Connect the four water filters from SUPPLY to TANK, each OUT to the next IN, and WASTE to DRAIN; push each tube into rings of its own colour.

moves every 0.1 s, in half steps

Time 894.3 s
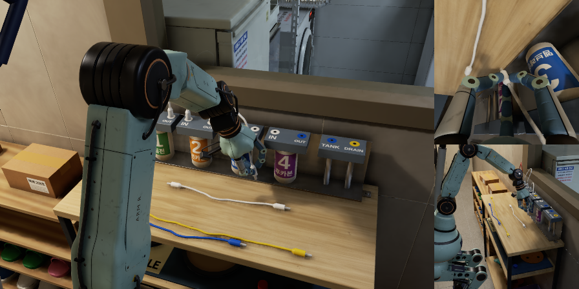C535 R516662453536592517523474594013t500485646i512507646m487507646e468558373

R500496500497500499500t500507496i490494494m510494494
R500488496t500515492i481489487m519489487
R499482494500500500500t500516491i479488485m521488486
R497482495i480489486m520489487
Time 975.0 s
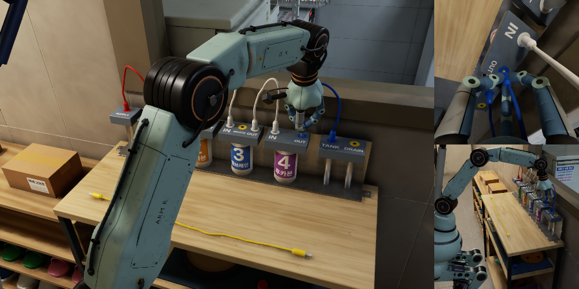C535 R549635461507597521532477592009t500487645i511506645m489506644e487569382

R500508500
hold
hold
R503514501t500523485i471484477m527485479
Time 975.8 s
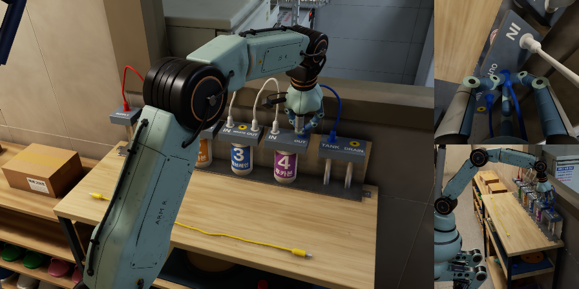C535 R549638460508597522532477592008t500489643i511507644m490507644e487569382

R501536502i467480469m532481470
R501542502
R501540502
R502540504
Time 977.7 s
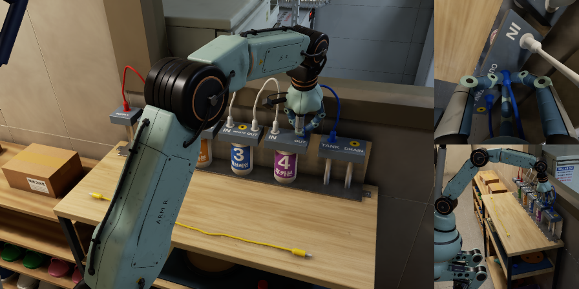C535 R549638461507597521533477592014t500485644i513508644m487507644e487569382

R487476489498498501500t500501499m501500499
R475468475498494501500
R464468462496490502500
R457480444492480502500t500499501i501500500
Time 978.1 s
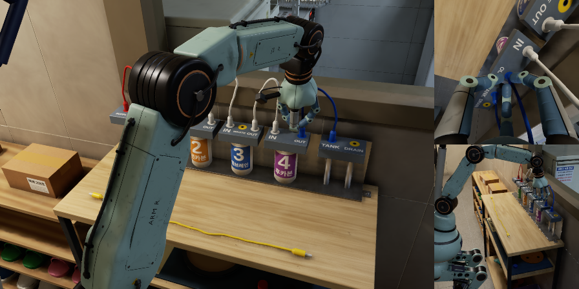C535 R543631454505598520527480594013t500486643i512508644m487507643e482564378

R459498431489470501500t500496502i503501501m498501501
R463508429488468502500t500495502i504502502m496502502
R467512434487468500500t500495502i504502502m495503503
R476516441486466499500i503501502
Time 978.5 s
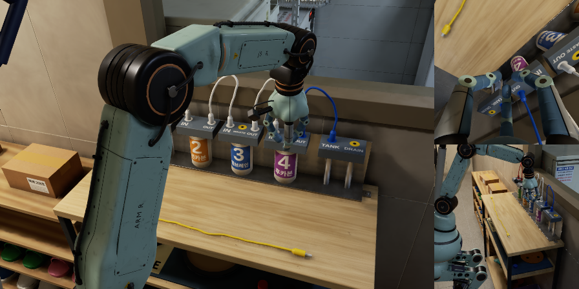C535 R535633438502599512502488599022t500481646i516510646m483509646e475558370

R484520443486466499500t500498501i502501501
R491524448486468496500
R496524454488468495500
R499524455488468495500i501500500
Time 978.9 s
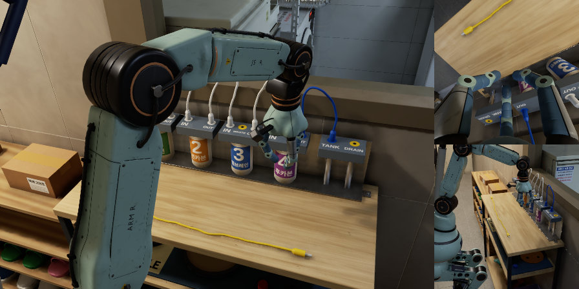C535 R533638427503600504477497597025t500480646i518510647m482510646e471556366

R501526454487466493500
R501526454487468493500
R501526454487468493500
R501526454487466493500
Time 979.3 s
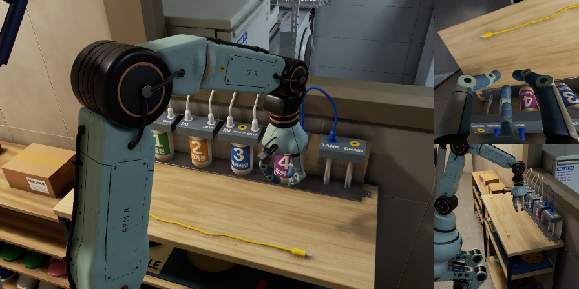C535 R534644418507600497456506590025t500480646i518510647m482510646e469554363

R499526455487466493500
R499526455489468492500
R501526454489468492500
R501526454488468495500
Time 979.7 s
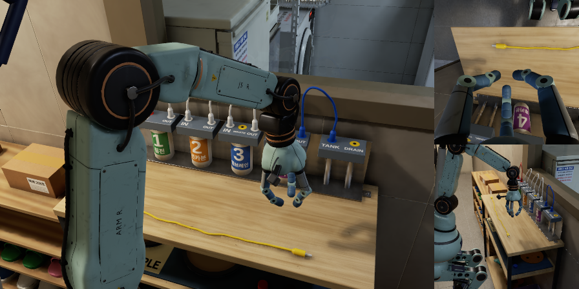C535 R534650406515598491433517573025t500480646i518510647m482510646e465553360

R499526455488468495500
R499528455487466493500
R500530457489466492500
R501540468489470492500
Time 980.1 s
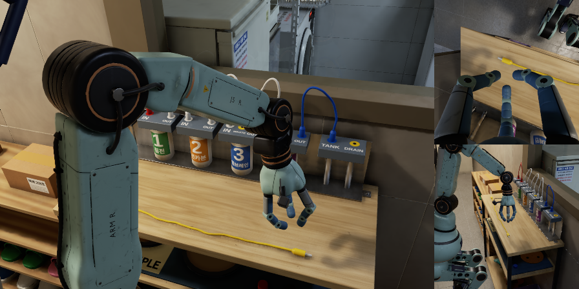C535 R534657397522597488418526552025t500480646i518510647m482510646e462552357

R502550478492472493500
R504554495495478494500
R504550507497486495500
R502532508499492498500
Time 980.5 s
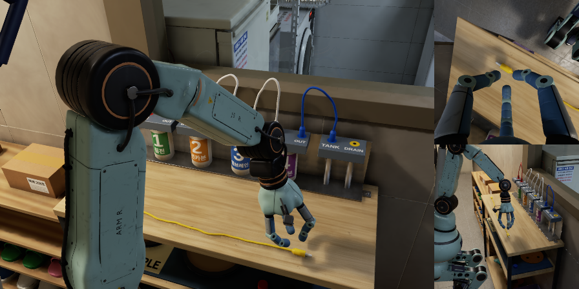C535 R535668396528595488413531538025t500480646i518510647m482510646e465553360

R502516504499496498500
hold
hold
R500500500
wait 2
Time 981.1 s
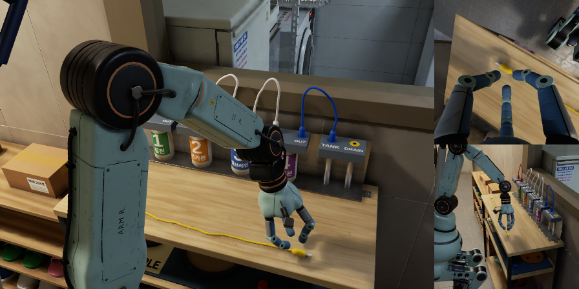C535 R535669396529595488413531537025t500480646i518510647m482510646e466553361

R504516495501498502500
R507532492501494502500
R505532493
R503524496
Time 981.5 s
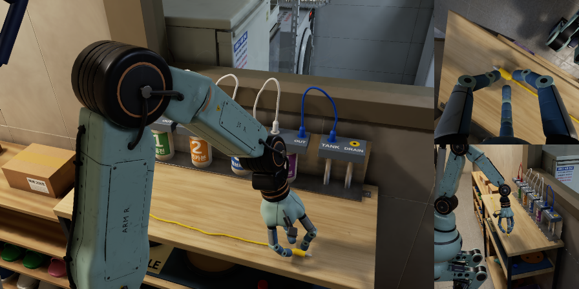C535 R536674395528595489412531535025t500480646i518510647m482510646e469554363

R502518499
R503514501
R500508500
R500504500
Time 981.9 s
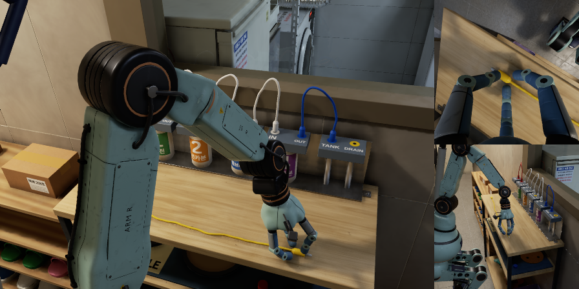C535 R536677395529595489412531535025t500479646i518510647m482510646e470555364

R504504498t500499501
R505504497
R507504496
hold
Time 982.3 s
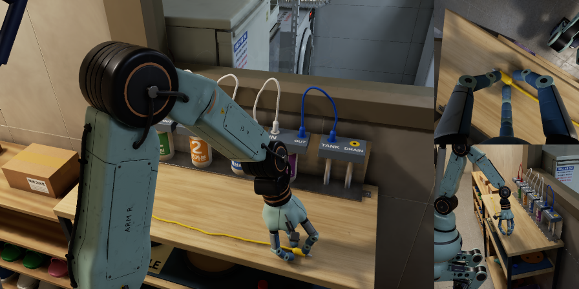C535 R537677394529595489412531535024t500481646i518510647m482510646e471555364

R504504498t500497501
Rt500496502
hold
Rt500496502
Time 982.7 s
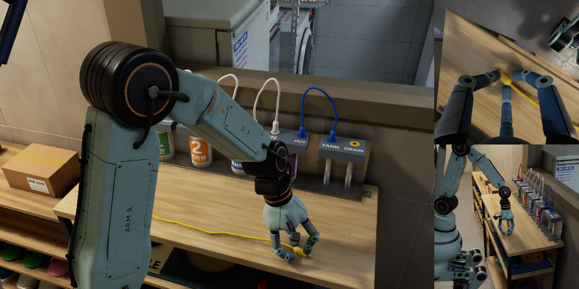C535 R538677394529595489412531535025t500480646i518510647m482510646e471555364

Rt500497501i499500500m501500500
R502504499t500499500i496498500m504498500
R504504498t500501500
R505504497t500499500i496497500m504497500
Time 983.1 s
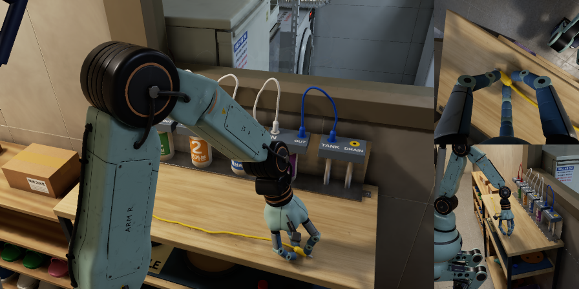C535 R538677394529595489412531535020t500480646i515509647m485509647e471555364

Rt500499501i496497500m504497500
R504502498i496497500m500499500
Ri495498500
R501496497t500504498i493497496m508496496
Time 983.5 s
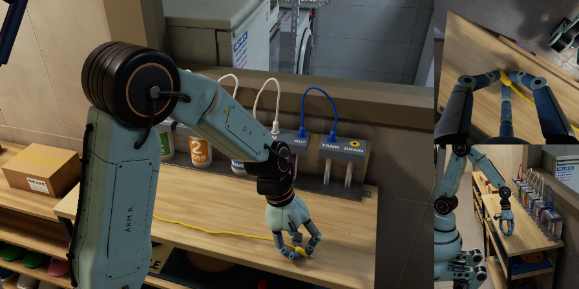C535 R539676394529595489412531535018t500480646i512507647m485508647e471555365

R499488498t500505498m510495496
R500480500t500506498i493496496m511495495
R500472500t500506498i492497496m511495495
R500476500i490496495m511495494
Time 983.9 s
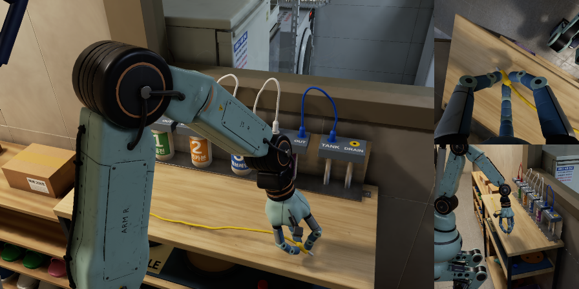C535 R539673394529595489412531535014t500482645i512505646m487507647e469554363

R500486500t500506498i489496495m512494494
Ri488495494m513493493
Rt500507497i487495493m515493492
Rt500508496i486495492m516492491
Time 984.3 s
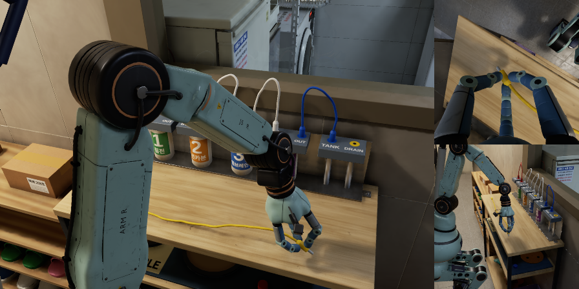C535 R539671394528595489412531535013t500483645i512505646m488506646e468554362

Ri485494492m517492491
Rt500509496i484494491m518491490
Rt500509496i483493490m519491489
R507490505503500505500t500510495i482493489m520490487
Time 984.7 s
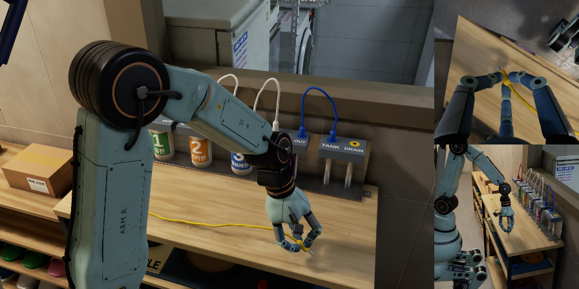C535 R539671394528595489412531535012t500484645i511505646m488506647e468554362

R517478511507502512500t500510495i481492489m521490487
R527466517511502521500t500511495i480492488m522489486
R535456524515502528500t500512494i479492487m523489485
R540450529517502532500i478491486m524489484
